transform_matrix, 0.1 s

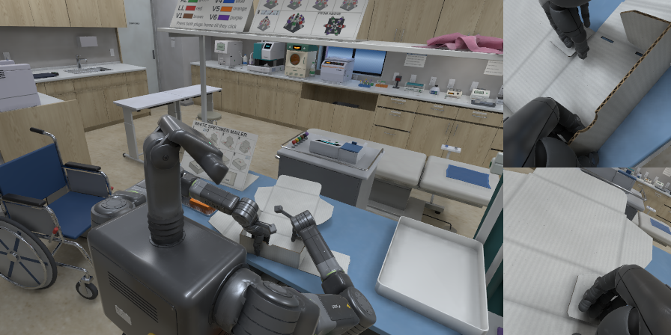R 592 -32 27, 11 26 -96, 99 2 12, 26, tips 15 26 124, 21 67 125, 4 67 125, -12 68 122, -27 70 110. L 432 41 18, -20 -1 -98, -98 8 20, 0, tips 16 -42 122, 20 -56 124, 4 -54 122, -12 -52 119, -28 -56 109. Base. Camera -287 -373 788, 75 48 -45, 56 -83 4
right matrix: -0.054 0.992 0.110 0.592 0.964 0.023 0.264 -0.032 0.259 0.121 -0.958 0.027; gripper: 0.026; thumb: 0.015 0.026 0.124; index: 0.021 0.067 0.125; middle: 0.004 0.067 0.125; ring: -0.012 0.068 0.122; little: -0.027 0.070 0.110
left matrix: -0.077 -0.977 -0.198 0.432 -0.997 0.080 -0.010 0.041 0.025 0.197 -0.980 0.018; gripper: 0.000; thumb: 0.016 -0.042 0.122; index: 0.020 -0.056 0.124; middle: 0.004 -0.054 0.122; ring: -0.012 -0.052 0.119; little: -0.028 -0.056 0.109
base: 0.000 0.000 0.000

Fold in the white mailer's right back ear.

right matrix: -0.056 0.992 0.110 0.592 0.965 0.026 0.260 -0.032 0.255 0.121 -0.959 0.026; gripper: 0.028; thumb: 0.015 0.025 0.124; index: 0.021 0.070 0.126; middle: 0.004 0.069 0.125; ring: -0.013 0.069 0.122; little: -0.027 0.072 0.110
left matrix: -0.078 -0.975 -0.209 0.430 -0.997 0.080 -0.002 0.042 0.018 0.208 -0.978 0.011; thumb: 0.016 -0.071 0.107; index: 0.020 -0.040 0.117; middle: 0.005 -0.049 0.120
